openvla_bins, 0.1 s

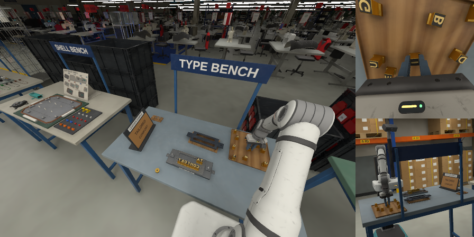R 508 209 844, 0 74 67, -99 -9 10, 19. Base. Head 23 42. Camera 753, 0 -74 -67

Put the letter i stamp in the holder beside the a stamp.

128 123 124 128 128 128 1 128 128 128 128 128
